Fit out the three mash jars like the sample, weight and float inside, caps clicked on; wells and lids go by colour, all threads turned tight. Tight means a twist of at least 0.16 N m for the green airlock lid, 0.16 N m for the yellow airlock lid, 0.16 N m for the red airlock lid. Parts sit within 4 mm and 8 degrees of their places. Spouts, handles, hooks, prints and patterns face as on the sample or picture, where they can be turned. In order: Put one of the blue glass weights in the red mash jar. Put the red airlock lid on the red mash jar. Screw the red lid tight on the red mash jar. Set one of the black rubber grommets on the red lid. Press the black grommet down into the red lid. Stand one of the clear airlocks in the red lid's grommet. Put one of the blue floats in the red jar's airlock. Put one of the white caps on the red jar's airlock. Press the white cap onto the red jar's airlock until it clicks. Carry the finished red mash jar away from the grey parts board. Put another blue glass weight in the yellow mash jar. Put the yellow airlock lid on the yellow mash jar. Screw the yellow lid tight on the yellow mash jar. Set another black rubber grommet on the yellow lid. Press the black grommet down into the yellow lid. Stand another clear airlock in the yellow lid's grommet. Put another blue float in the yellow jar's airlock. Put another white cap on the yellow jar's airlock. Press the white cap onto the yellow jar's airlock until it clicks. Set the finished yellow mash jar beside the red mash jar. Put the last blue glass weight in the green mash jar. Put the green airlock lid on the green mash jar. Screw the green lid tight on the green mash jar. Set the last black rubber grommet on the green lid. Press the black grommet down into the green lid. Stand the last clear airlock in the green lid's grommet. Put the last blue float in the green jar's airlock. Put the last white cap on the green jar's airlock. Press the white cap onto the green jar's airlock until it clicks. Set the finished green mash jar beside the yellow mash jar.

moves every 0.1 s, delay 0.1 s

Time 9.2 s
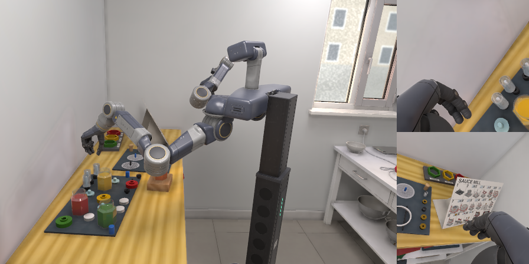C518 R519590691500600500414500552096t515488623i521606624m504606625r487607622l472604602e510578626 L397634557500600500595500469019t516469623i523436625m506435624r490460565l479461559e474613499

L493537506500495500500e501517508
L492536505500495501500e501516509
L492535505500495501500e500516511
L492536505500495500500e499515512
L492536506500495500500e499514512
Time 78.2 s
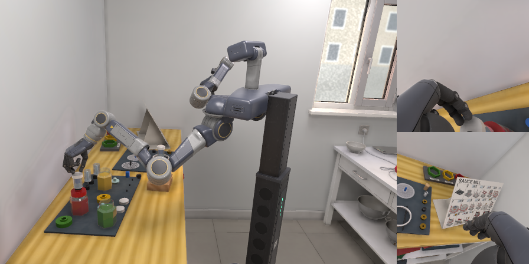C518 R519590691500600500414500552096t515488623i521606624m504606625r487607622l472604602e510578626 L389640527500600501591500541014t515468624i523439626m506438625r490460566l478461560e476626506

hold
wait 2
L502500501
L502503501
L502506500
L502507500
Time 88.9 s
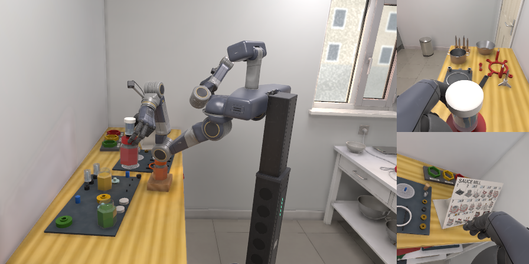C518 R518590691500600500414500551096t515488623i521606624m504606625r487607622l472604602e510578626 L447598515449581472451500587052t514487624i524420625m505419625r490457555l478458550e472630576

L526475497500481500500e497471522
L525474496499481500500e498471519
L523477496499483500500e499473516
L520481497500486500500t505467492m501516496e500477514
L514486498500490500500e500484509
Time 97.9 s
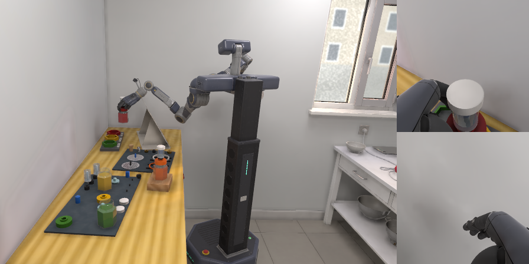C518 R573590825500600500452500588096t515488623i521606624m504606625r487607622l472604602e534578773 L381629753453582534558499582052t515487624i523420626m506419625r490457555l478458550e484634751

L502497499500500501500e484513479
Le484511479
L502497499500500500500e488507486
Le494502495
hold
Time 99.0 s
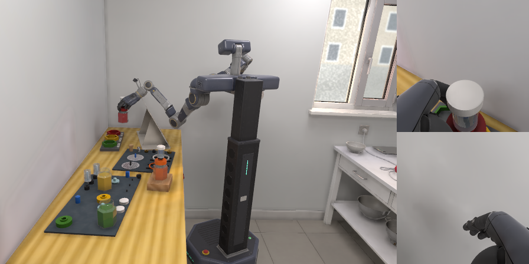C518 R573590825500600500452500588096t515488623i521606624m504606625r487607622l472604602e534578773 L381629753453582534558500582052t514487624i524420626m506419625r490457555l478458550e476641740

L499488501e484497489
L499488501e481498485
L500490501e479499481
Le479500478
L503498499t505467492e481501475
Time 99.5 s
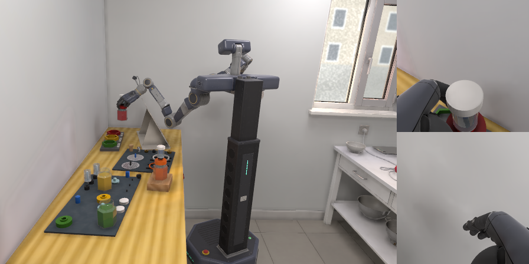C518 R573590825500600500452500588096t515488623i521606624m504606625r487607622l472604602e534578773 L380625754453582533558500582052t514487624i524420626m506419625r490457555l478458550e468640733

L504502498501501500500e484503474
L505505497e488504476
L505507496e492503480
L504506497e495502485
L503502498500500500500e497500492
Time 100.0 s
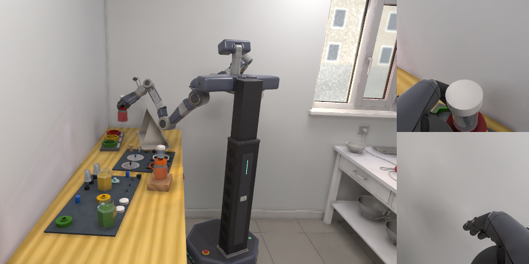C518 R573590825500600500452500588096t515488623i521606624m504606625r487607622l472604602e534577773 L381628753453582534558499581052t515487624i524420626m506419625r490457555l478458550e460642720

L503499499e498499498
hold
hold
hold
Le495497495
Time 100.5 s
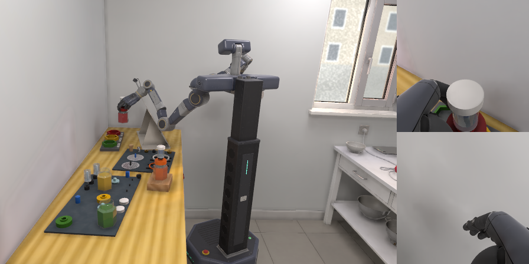C518 R573590825500600500452500588096t515488623i521606624m504606625r487607622l472604602e534578773 L381629753454582534558499581052t515487624i524420626m506419625r490457555l478458550e460642717

Le487494484
Le481490477
Le480487475
L502497499e481484475
Le481481475
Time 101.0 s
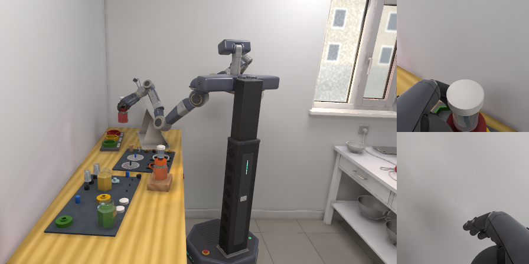C518 R573590825500600500452500588096t515488623i521606624m504606625r487607622l472604602e534578773 L381629753453582534558500581052t515487624i524420626m506419625r490457555l478458550e453639708

Le481479476
Le482477477
Le483474478
L502496499e484470479
Le486468481
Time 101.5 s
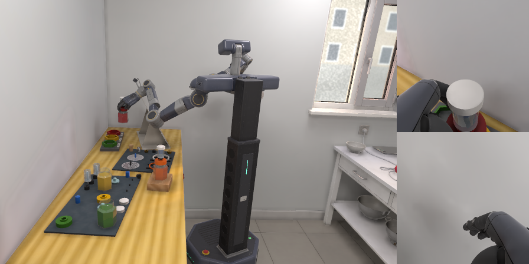C518 R573590825500600500452500588096t515488623i521606624m504606625r487607622l472604602e534578773 L381629753453582534558500581052t515487624i524420626m506419625r490457555l478458550e444628695

Le487466483
Le488464484
Lt503467492e490462486
Le492460489
Le494459493
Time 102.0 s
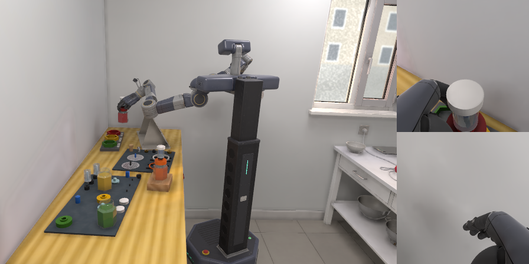C518 R573590825500600500452500588096t515488623i521606624m504606625r487607622l472604602e534578773 L381629753453582534558499581052t515487624i524420626m506419625r490457555l478458550e437609685

Le497467494
hold
hold
hold
hold
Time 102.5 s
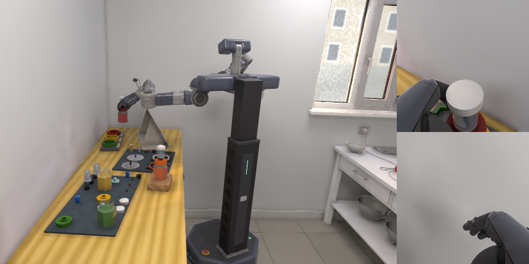C518 R573590825500600500452500588096t515488623i521606624m504606625r487607622l472604602e534577773 L381629753454582534558499581052t515487624i524420626m506419625r490457555l478458550e436596682

L497502505500503500500e499498504
L490508511500506500500
L482515518500511501500
L476521524500514501500
L473525528500516500500e500512514
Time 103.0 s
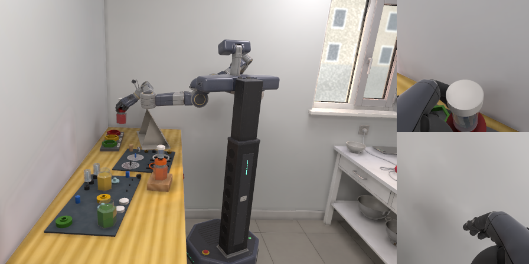C518 R573590825500600500452500588096t515488623i521606624m504606625r487607622l472604602e534578773 L376633758457582538565499576052t515487624i524420626m506419625r490457555l478458550e436598684

L472525529500517501500e500510516
L473523528500516501500e500510520
L476522525500515501500e500510522
L482515519501512501500e500506518
L489509512501508501500
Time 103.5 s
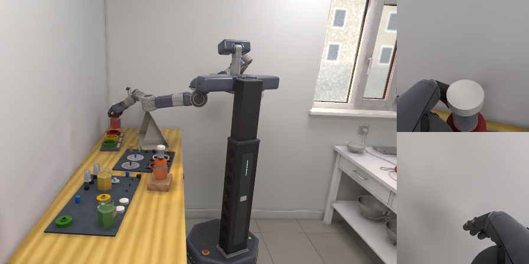C518 R573590825500600500452500588096t515488623i521606624m504606625r487607622l472604602e534578773 L361648773470582548584500554052t515487624i524420626m506419625r490457555l478458550e436604693

L496502506
hold
hold
hold
hold
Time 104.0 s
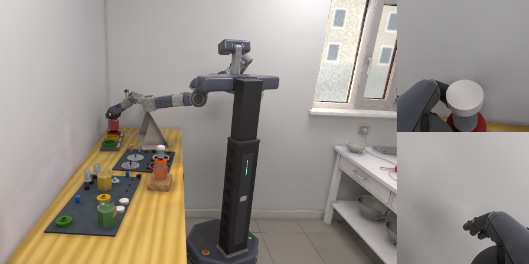C518 R573590825500600500452500588096t515488623i521606624m504606625r487607622l472604602e534577773 L357651777472581551588500548052t515487624i524420626m506419625r490457555l478458550e436605696

hold
L502501498499500500500
L502506498498499500500
L502508498498499500500
L502507499
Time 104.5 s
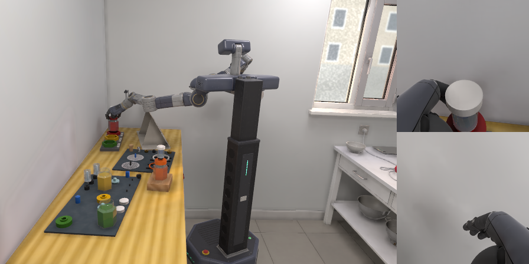C518 R573590825500600500452500588096t515488623i521606624m504606625r487607622l472604602e534577773 L357653776472582550588500548052t515487624i524420626m506419625r490457555l478458550e436605696

L502505499
L502504499500500500500
L502502498
hold
L502497499
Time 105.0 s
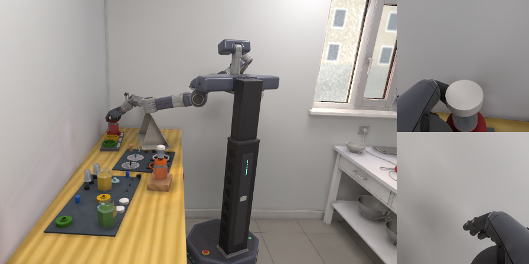C518 R573590825500600500452500588096t515488623i521606624m504606625r487607622l472604602e534577773 L357657776473583549588501548052t515487624i524420626m506419625r490457555l478458550e436608697

hold
hold
L502501499
L502505499
L502506499500502500500
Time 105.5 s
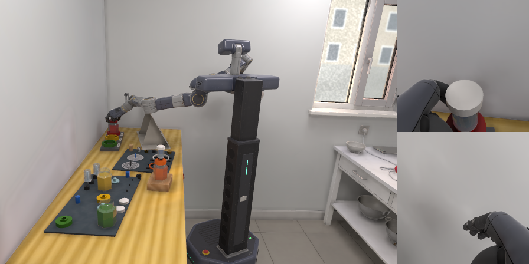C518 R573590825500600500452500588096t515488623i521606624m504606625r487607622l472604602e534577773 L357658776473583549587500548052t515487624i524420626m506419625r490457555l478458550e437608697

L502503499500504500500
L501500498500508500500
L501498498500512500500
L501498498500515500500e499499490
L501498499500517500500
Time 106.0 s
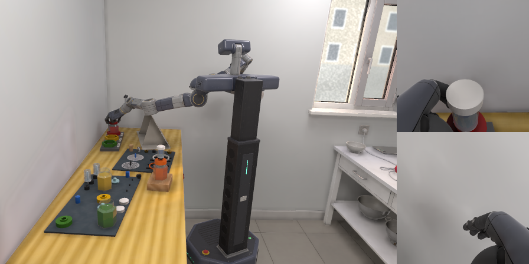C518 R573590825500600500452500588096t515488623i521606624m504606625r487607622l472604602e534577773 L357661776480583552593500536052t516487624i523420626m506420625r490457555l478458550e437610695

L501498499500518500500
L501498499500518500500
L501498499500518500500t500467492
L501498499501517500500
L501498499501515500500
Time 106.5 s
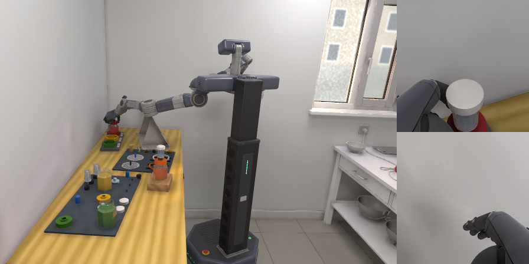C518 R573590825500600500452500588096t515488623i521606624m504606625r487607622l472604602e534577773 L356661776497583556600501505052t518487624i523420626m506420625r490457555l478458550e437611690

L502497500500512500500t497467492i499517497m501514497
L503497500500508500500
hold
Lt493466492i500516498
hold
Lt492466492
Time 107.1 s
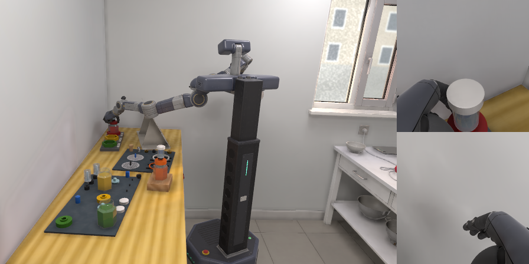C518 R573590825500600500452500588096t515488623i521606624m504606625r487607622l472604602e534578773 L356661776503583556600502493052t520488625i523421626m505421624r490457555l478458550e438613690

L504497500500504499500
L504498500500503499500t495482497i500508499m501507499
Lt501500500i500501500m500501500
Lt500501500i500499500m500499500
Lt500503500i500498500m500498500
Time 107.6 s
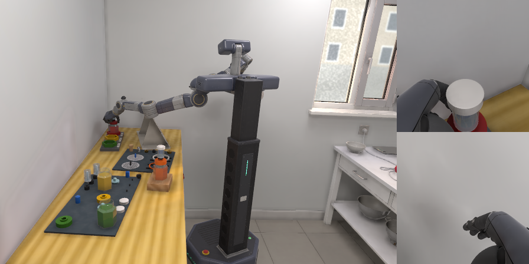C518 R573590825500600500452500588096t515488623i521606624m504606625r487607622l472604602e534577773 L356661776504583556600501492055t521489625i523419626m505420624r490457555l478458550e438613690

Lt500503500i500497500m500497500
Lt498508500i500493500m500493501r500501502l500501501
Lt497509500i500488500m501487501r500504504l501502505
Lt496506500i500493500r500501505l500501504
Lt497501500m501498500r500501503l501502504
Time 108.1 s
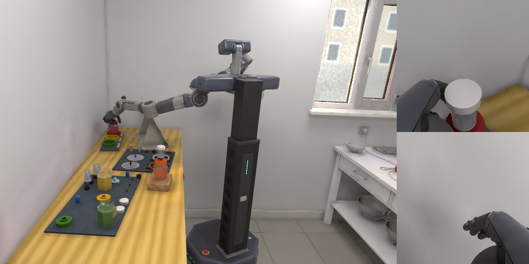C518 R573590825500600500452500588096t515488623i521606624m504606625r487607622l472604602e534578773 L357660776505583556599501490076t519498625i523408626m505408625r490459559l478460554e438613690

Lt497499500i501501500r500499504l501501504
Lr500500504l501501504
hold
Lr500500502
Ll500500501
L501495497r500501501e499495499
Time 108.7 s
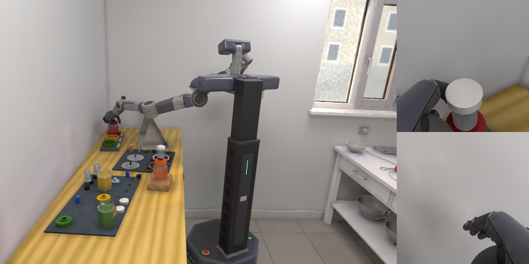C518 R573590825500600500452500588096t515488623i521606624m504606625r487607622l472604602e534578773 L357661776505583556599500490075t515498625i524408626m506408625r490459564l479461559e438613690

L500489491r500501501
L500483486
L501480484
L500480484
L500483486
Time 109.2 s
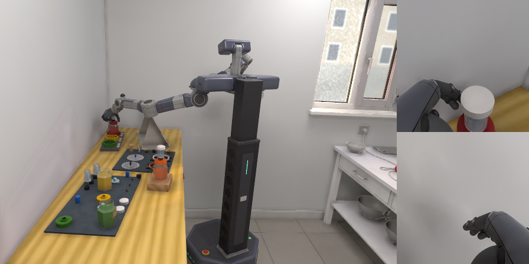C518 R573590825500600500452500588096t515488623i521606624m504606625r487607622l472604602e534578773 L356655771505583556600501490075t515498625i524408626m506408625r490460566l479461560e438610685

L501488491
L501494496
hold
hold
hold
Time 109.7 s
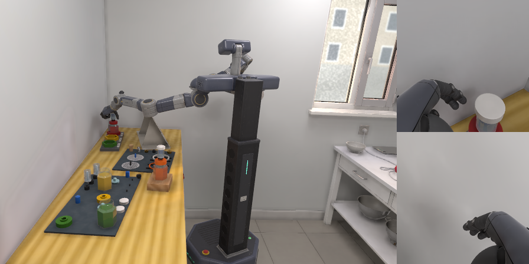C518 R573590825500600500452500588096t515488623i521606624m504606625r487607622l472604602e534578773 L356650767505583556600500490075t515498625i524408626m506408625r490460566l479461560e438608682

hold
L506499494500505500500
L511499490500511500500
L514499487500514500500
L515498486500516500500
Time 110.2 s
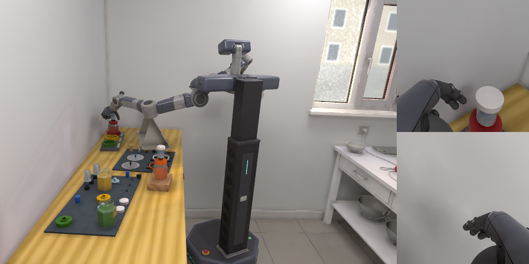C518 R573590825500600500452500588096t515488623i521606624m504606625r487607622l472604602e534578773 L358650765510583555598500482075t515498625i524408626m506408625r490460566l479461560e439610680

L516499485500517500500e503505493
L516499486500518500500
L516498486500518500500
L516499487500517500500
L516499487500517500500
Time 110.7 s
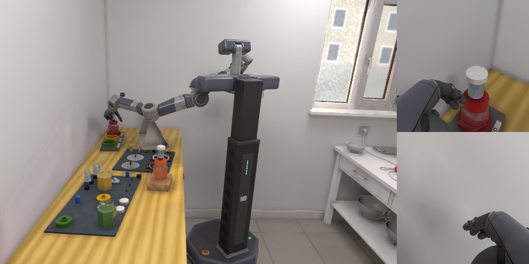C518 R573590825500600500452500588096t515488623i521606624m504606625r487607622l472604602e534577773 L367650757528583549587500450075t515498625i524408626m506408625r490460566l479461560e441613676

L516499486500517500500
L514499488500515500500
L512499491500512500500
L508498495500507500500
hold
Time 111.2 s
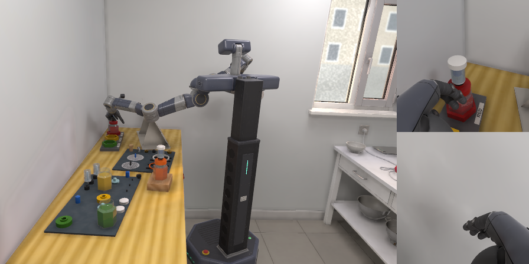C518 R573590825500600500452500588096t515488623i521606624m504606625r487607622l472604602e534577773 L374650751539583540570501429075t515498625i524408626m506408625r490460566l479461560e441614676

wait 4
L501500500
hold
hold
hold
B497502503
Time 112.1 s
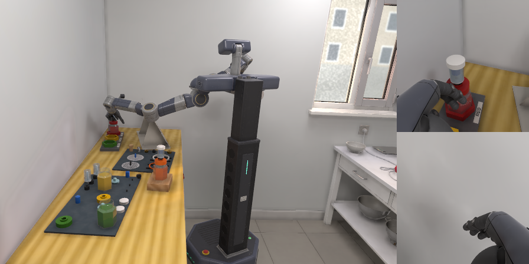C518 R573590825500600500452500588096t515488623i521606624m504606625r487607622l472604602e534577773 L374650751540583540570501429075t515498625i524408626m506408625r490460566l479461560e440614677

B488507512
B475515525
B463522538
B455527546
B451529550
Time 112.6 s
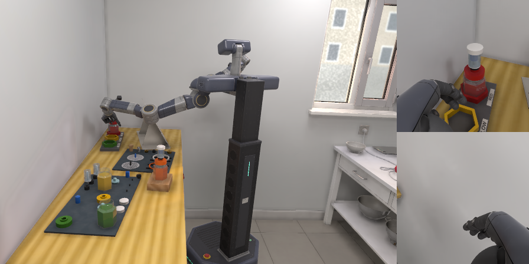C518 R565591816500600499446501584096t515488623i521606624m504606625r487607622l472604602e528577760 L371650728537583541575500433075t515498625i524408626m506408625r490460566l479461560e442614656

B451528550
B455525546
B463521537
B475515526
B488507513
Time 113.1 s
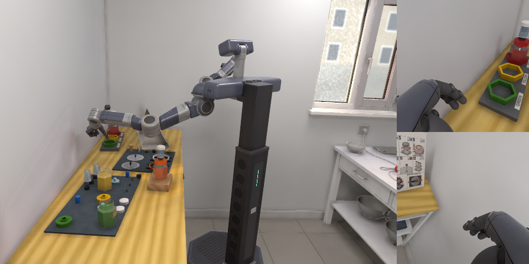C518 R546590783500600501432500573096t515488623i521606624m504606625r487607622l472604602e520577724 L370650663529583548585501448075t515498625i524408626m506408625r490460566l479461560e453614608

B494505508
B490512515
B479523528
B469533539
B462540547
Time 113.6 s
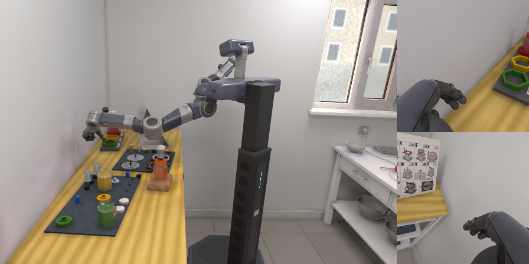C518 R538592776500600499427501569096t515488623i521606624m504606625r487607622l472604602e516578710 L371650644526583549588500453075t515498625i524408626m506408625r490460566l479461560e457614590

B459543551
B460541550
B464536545
B472528536
B482518524
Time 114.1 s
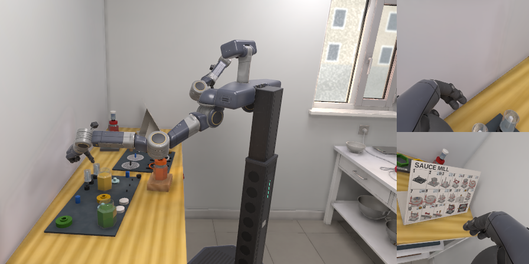C518 R518589733500600501416500554096t515488623i521606624m504606625r487607622l472604602e508577670 L378651574516582554595501470075t515498625i524408626m506408625r490460566l479461560e472614541

B492508511
hold
hold
hold
hold
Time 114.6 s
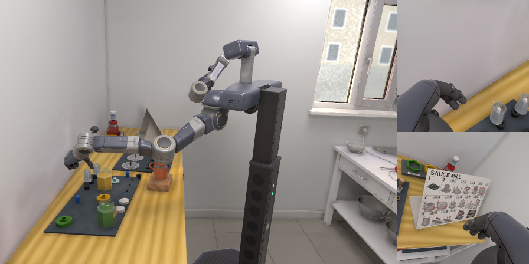C518 R515590727500600500414500551096t515488623i521606624m504606625r487607622l472604602e507577661 L382650561514583554597501474075t515498625i524408626m506408625r490460566l479461560e477614530

hold
hold
hold
hold
hold
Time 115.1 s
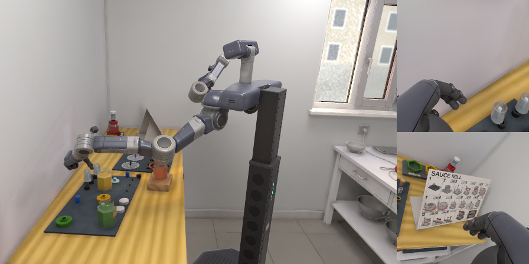C518 R515590725500600500414500551096t515488623i521606624m504606625r487607622l472604602e507577661 L382650560514583555597501474075t515498625i524408626m506408625r490460566l479461560e477614530

L508499509498505502500t500499500i500501500m500503500
L514498517496510505500t500490500i500510500m500512500
L519498524494513506500m500512500
L521498527493515507500t500491500i500510500m500512500
L522499530493517507500t500491500i500511500m500512500e504503498
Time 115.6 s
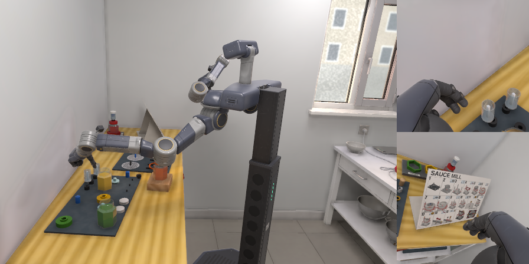C518 R515590725500600500414500551096t515488623i521606624m504606625r487607622l472604602e507577661 L386650566515586548593504462058t515490625i524416626m506418625r490460566l479461560e479616529

L522501530493517507500t500491500i500512500m500512500e502502499
L521502529493516507500t500490500m500505500e502503500
L521503528494516507500e501504501
L521505528494517507500t500493499i499506499m500505499r500500499l500500499
L521508528493517507500t500497500i500503500m500502500r500500501l501500500
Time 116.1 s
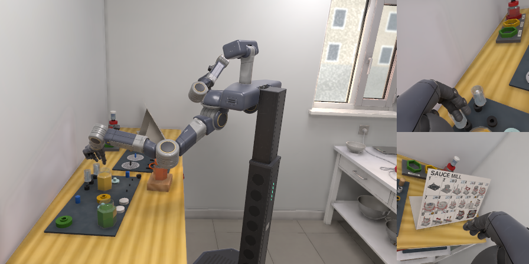C518 R515590726500600500414500551096t515488623i521606624m504606625r487607622l472604602e507577661 L397652582515594531576509435032t515477625i524430626m506431625r490460566l479461560e481618528

L520512526493516507500t500492498i500505499m500503499r499500500
L518516523493516507500t500499500i500499500m500499500r500500501
L514520518493516507500i500499500
L511523514493516507500e495504507
L509527510494516507500e495504507
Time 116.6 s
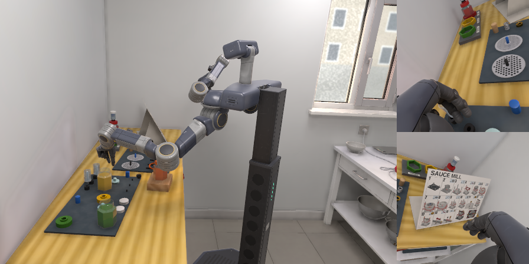C518 R515590726500600500414500551096t515488623i521606624m504606625r487607622l472604602e507578661 L406660594510599513551507414024t515472624i524434625m506434625r490460566l479461560e481622530

L507529507494516506500
L504526504494514506500
L502520502495511505500
L502511500
hold
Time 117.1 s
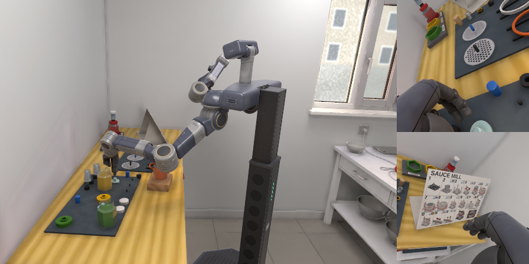C518 R515590726500600500414500551096t515488623i521606624m504606625r487607622l472604602e507578661 L408674597500600501526500403025t515473624i524433625m506433625r490460566l479461560e479625534

L501499500500500500500
hold
hold
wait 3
L501498499
hold
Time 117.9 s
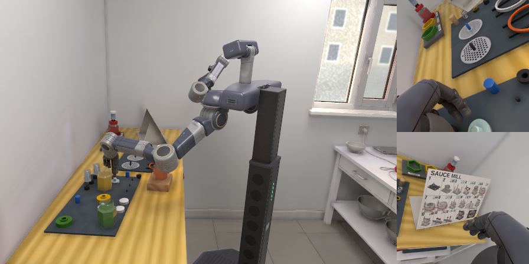C518 R515590726500600500414500551096t515488623i521606624m504606625r487607622l472604602e507578661 L408675597500600500524500403025t515473624i524433625m506433625r490460566l479461560e479625535

hold
hold
L502506501
L502513501
L502515501
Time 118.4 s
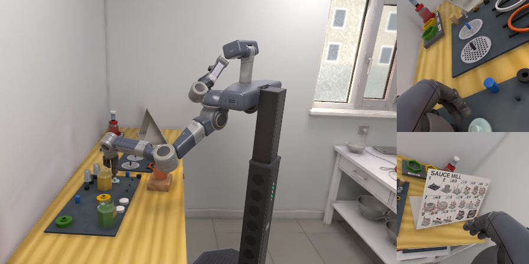C518 R515590726500600500414500551096t515488623i521606624m504606625r487607622l472604602e507577661 L408676597500600500525500403025t515473624i524433625m506433625r490460566l479461560e479626535

L502513500
L501508500
hold
hold
hold
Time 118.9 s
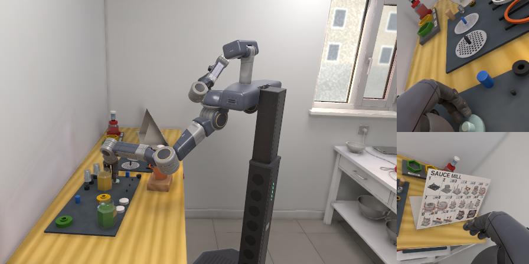C518 R515590726500600500414500551096t515488623i521606624m504606625r487607622l472604602e507577661 L408682597500600500524500403025t515473624i524433625m506433625r490460566l479461560e480628536

Lt500495500i500505500m500504500
hold
Lt500495500i500505500m500504500
Lt500496500i500505500m500504500
Lt500496500i500505500m500504500
Lt500496500i500506500m500504500
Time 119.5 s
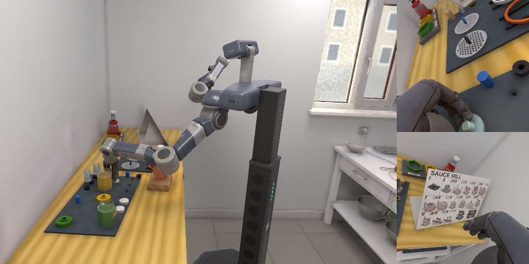C518 R515590726500600500414500551096t515488623i521606624m504606625r487607622l472604602e507578661 L408682597500600500524500403012t515467625i524440626m506439625r490460566l479461560e480628536

Lt500500499i500501500m500505500
Lt500498499i499502499m501500500
Lt501491497i499505498m500502498r500500499l500500499
Lt501485496i499507498m500504498r500500497l500500497
L502494500500498500500m499505498
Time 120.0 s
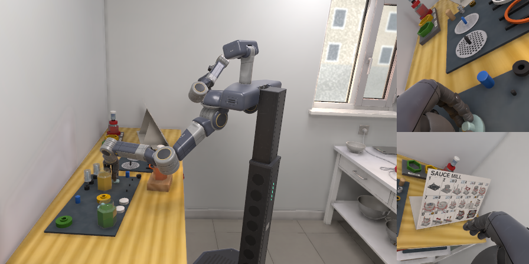C518 R515590726500600500414500551096t515488623i521606624m504606625r487607622l472604602e507578661 L408682597500600500524500403009t515466624i524443626m506441625r490460566l479461559e480628536

L502484500500495500500r500500497l501500497e500493494
L501475500500491501500i498507497r500500497l501499497e502490490
L501470501500486501500m500506497r500500497e504489488
L502469500500482500500e504489488
L501469500500481500500i498507498r500500497l500500498e503488489
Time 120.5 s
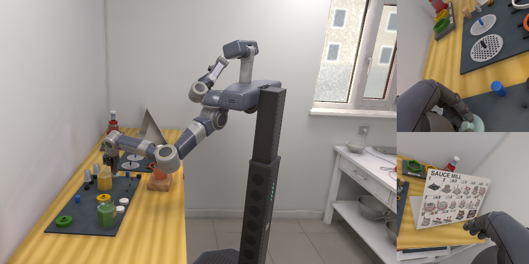C518 R515590726500600500414500551096t515488623i521606624m504606625r487607622l472604602e507578661 L408671597500600500541500409007t515464624i524443625m506441625r491460561l479460554e481625532

L500470498500481500500t502486495i498508497m500507497l500500498e502486490
L498470496500480500500t502485495i498509497r500499497
L496474491500480500500t502484494m500508496l500499499
L493478486500481500500r499499499l500499499
L491484481500481500500r499499499
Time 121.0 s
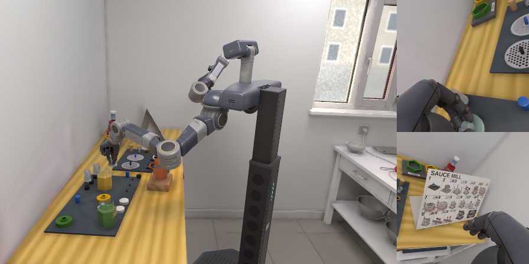C518 R515590726500600500414500551096t515488623i521606624m504606625r487607622l472604602e507578661 L406656593500600500571500429007t515464624i524443626m506441625r491459557l479460552e483618526

L489492477500481500500
L488498477500483500500t501485495r500499499l500499499
L490501480500485500500e502497497
L494501486500490501500e501497498
L498500494
